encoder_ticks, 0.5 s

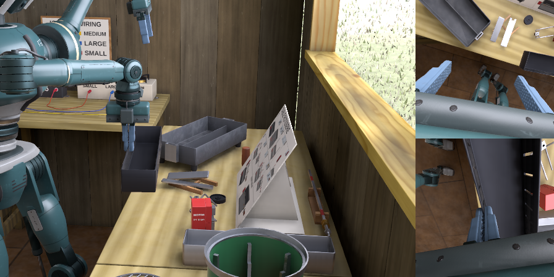R joints 98 16 -98 88 -81 84 -44, 465 -17 225, 0 0 -100, 90 43 0, 3. L joints 4 134 25 112 132 -91 56, 339 318 475, 13 11 -99, 40 -91 -5, 110. Torso joints 494. Base. Camera 1200 -1216 705, -37 88 -31, 92 39 2
3168,2227,927,3050,1121,3006,1545,3,2090,3575,2332,3321,3550,1008,2683,110,494,0,0,2048

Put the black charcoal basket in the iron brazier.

3171,2232,928,3060,1115,2999,1557,0,2091,3574,2331,3322,3549,1008,2683,110,495,2,21,2060
